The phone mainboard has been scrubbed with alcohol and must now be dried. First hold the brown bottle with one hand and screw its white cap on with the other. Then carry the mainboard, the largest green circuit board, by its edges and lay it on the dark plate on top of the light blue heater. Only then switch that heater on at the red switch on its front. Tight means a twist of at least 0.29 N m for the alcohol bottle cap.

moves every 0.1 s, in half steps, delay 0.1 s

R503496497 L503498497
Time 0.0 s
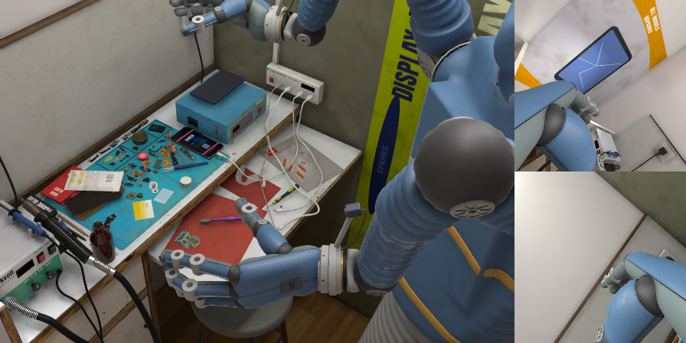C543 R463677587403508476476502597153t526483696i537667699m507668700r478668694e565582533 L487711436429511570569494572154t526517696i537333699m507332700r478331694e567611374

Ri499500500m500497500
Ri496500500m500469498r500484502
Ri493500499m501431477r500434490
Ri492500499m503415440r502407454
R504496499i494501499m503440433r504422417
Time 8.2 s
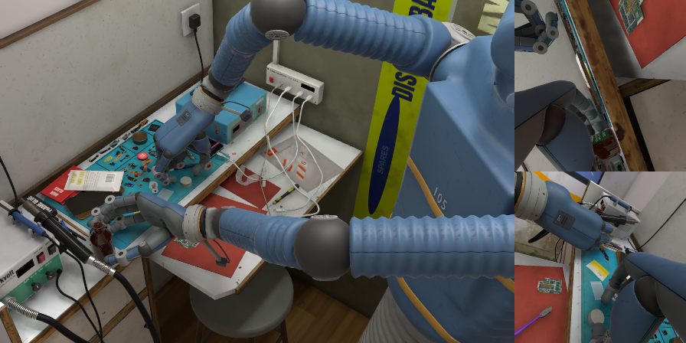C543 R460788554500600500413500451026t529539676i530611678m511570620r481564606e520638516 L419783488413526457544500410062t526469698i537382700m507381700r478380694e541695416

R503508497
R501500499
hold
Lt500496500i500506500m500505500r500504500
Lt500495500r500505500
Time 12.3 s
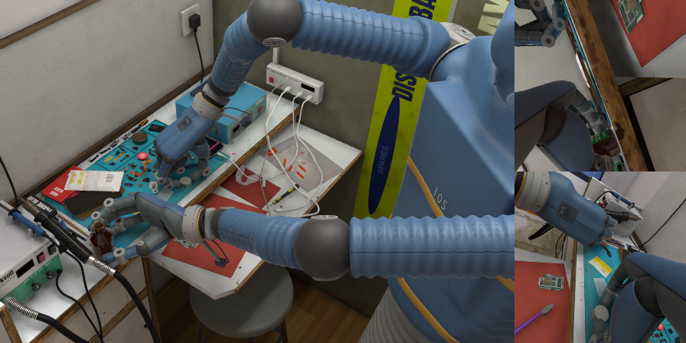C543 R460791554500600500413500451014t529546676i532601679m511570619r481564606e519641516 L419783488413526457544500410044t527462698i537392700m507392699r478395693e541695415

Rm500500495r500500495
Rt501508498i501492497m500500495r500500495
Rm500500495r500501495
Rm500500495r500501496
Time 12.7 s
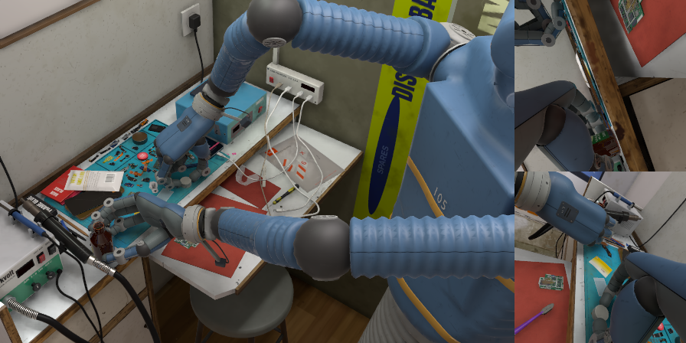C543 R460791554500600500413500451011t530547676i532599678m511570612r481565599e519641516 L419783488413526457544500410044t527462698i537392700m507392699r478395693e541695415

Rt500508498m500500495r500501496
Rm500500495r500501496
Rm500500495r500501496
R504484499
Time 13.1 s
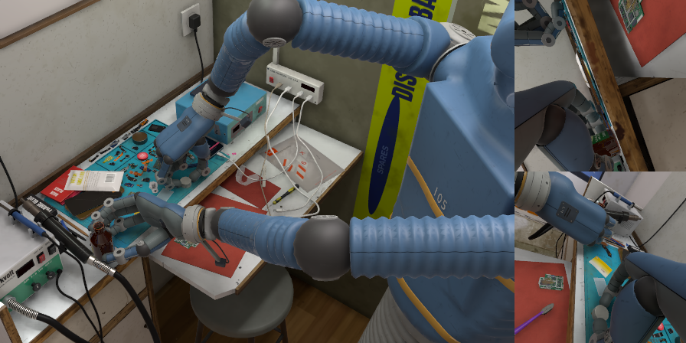C543 R460791554500600500413500451011t529547676i532599678m511570606r481566594e519641516 L419783488413526457544500410044t527462698i537392700m507392699r478395693e541695415

R504466499m500502498r500502498
R503440497
R500418494
R490402480500494500500
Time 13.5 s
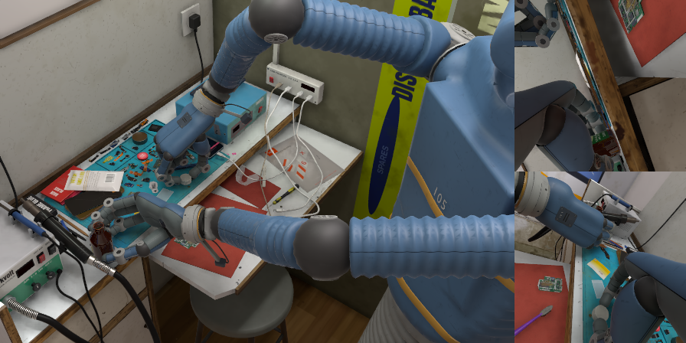C543 R460787554500600500413500451012t529548676i532599678m511571602r481568591e521638515 L419783488413526457544500410044t527462698i537392700m507392699r478395693e541695415

R476396459500490500500
R460404436501484499500
R450414421500480497500
R446426411500476497500e519472494
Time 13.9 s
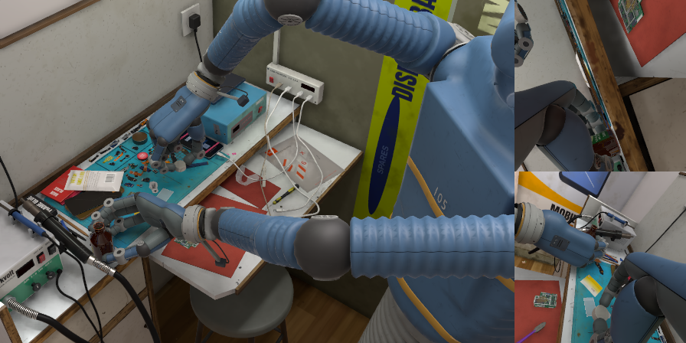C543 R456768547499600500416500445012t529548676i532599678m511572602r481568590e529625510 L419783488413526457544500410044t527462698i537392700m507392699r478395693e541695416

R443428411500476500500e514474506
R444430410499476501500
R444430410499478501500
R442436404497476503500e497500506
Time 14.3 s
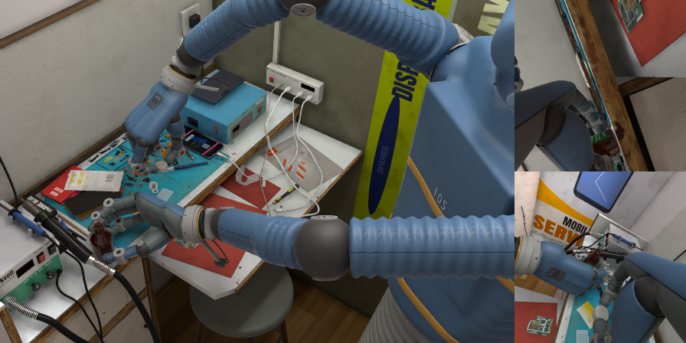C543 R447758533501600501424501435012t529548676i532599678m511572602r481568590e532620509 L419783488413526457544500410044t527462698i537392700m507392699r478395693e541695416

R439442401497478503500e491506514
R438454400497478503500t502508498i501493498m500501499r500501499e481520512
R436464398497478503500e475540499
R435482397497480503500
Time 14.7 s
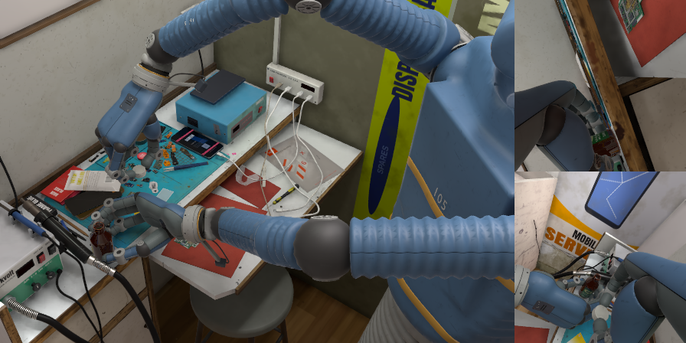C543 R434747514501600501435502424012t529548676i532599678m511572601r481569590e533621507 L419783488413526457544500410044t527462698i537392700m507392699r478395693e541695416

R435498394497480503500
R439510401498484504500
R446514408498486504500 Lt501467491r501504499
R458514427497490506500
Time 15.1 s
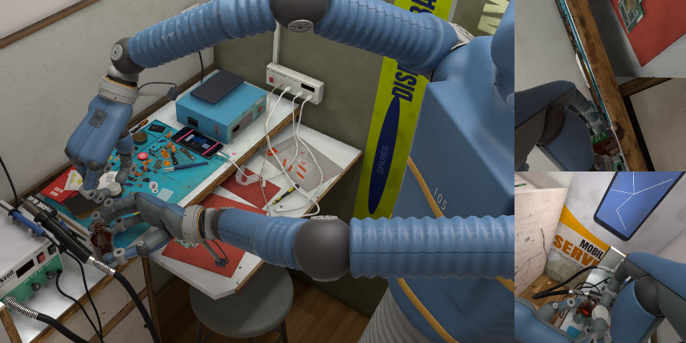C543 R423747497502600502445502416012t530548676i532600679m511573601r481569590e528631504 L419783488413526457544500410044t527462698i537392700m507392699r478395693e541695416

R468510445497492506500
R483506470
R494500484
R502498496497500503500
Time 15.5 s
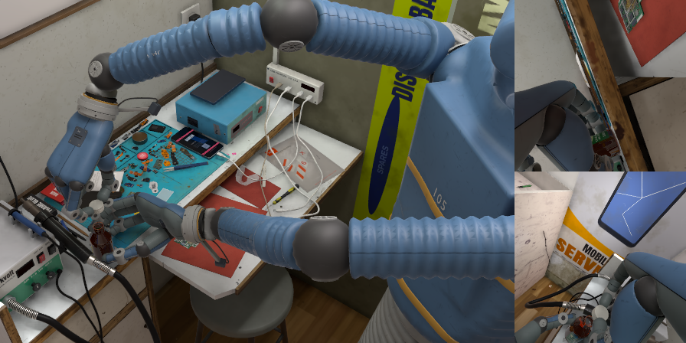C543 R417749487501600502449502414012t530548676i532600679m511573601r481569590e526637504 L419783488413526457544500410044t526462698i537392700m507392699r479395693e541695416

hold
hold
R503512500499500501500
R501526499
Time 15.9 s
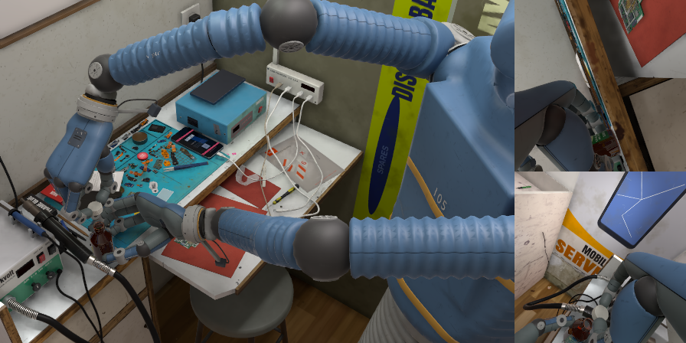C543 R417750487500600500449501414012t530548676i532600679m511573601r481569590e525637504 L419783488413526457544500410044t526462698i537392700m507392699r479395693e541695416

R503544497
R503550497
R504548499 Li499520495
R504538499
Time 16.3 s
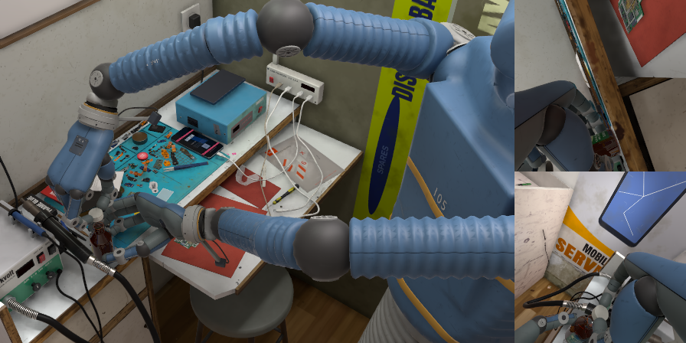C543 R416756487500600500449500414012t530548676i532600679m511573601r481569590e524640504 L419783488413526457544500410044t526462698i537392700m507392699r479395693e541695416

R504524499
R506514497
R503510497
R503508497
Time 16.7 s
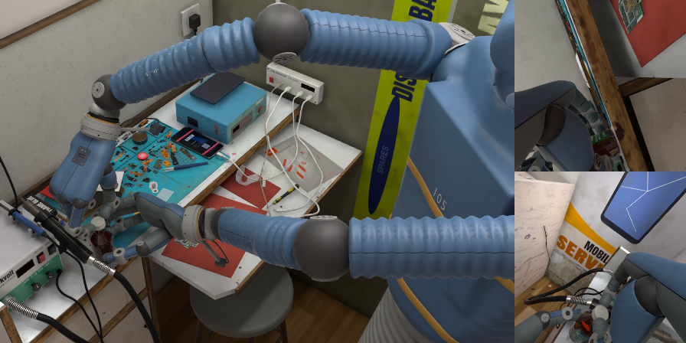C543 R416762487500600500449500414012t530548676i532600679m511573601r481569590e522643505 L419783488413526457544500410044t526462698i537392700m507392699r479395693e541695416

R503510497
R504508499
hold
hold
